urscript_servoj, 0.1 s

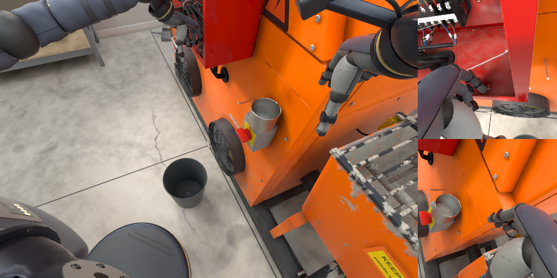R joints 11 104 13 116 96 -72 29, 447 -401 1171, 0 0 -100, 100 0 0, 96, tips 15 -12 123, 21 106 124, 4 106 125, -13 107 122, -28 104 102. L joints 84 7 -72 53 -104 66 -147, 689 -43 1020, -21 -27 -94, -95 30 13, 47, tips 15 -4 124, 14 -89 124, 6 -44 75, -10 -40 66, -21 -39 59. Torso joints 690. Camera 155 -305 1406, 53 19 -83, 37 -93 2
servoj([0.1953, 1.8203, 0.2232, 2.0172, 1.6766, -1.2600, 0.5124]) # right
rq_move(0) # right
set_thumb([0.015, -0.012, 0.123]) # right
set_index([0.021, 0.106, 0.124]) # right
set_middle([0.004, 0.106, 0.125]) # right
set_ring([-0.013, 0.107, 0.122]) # right
set_little([-0.028, 0.104, 0.102]) # right
servoj([1.4703, 0.1289, -1.2579, 0.9201, -1.8196, 1.1538, -2.5677]) # left
rq_move(130) # left
set_thumb([0.015, -0.004, 0.124]) # left
set_index([0.014, -0.089, 0.124]) # left
set_middle([0.006, -0.044, 0.075]) # left
set_ring([-0.010, -0.040, 0.066]) # left
set_little([-0.021, -0.039, 0.059]) # left
set_torso([0.690])

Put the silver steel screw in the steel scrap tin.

servoj([0.1962, 1.8194, 0.2227, 2.0171, 1.6763, -1.2606, 0.5119]) # right
servoj([1.4715, 0.1114, -1.2543, 0.8965, -1.8067, 1.1535, -2.6030]) # left
rq_move(129) # left
set_thumb([0.014, -0.004, 0.124]) # left
set_little([-0.022, -0.038, 0.060]) # left
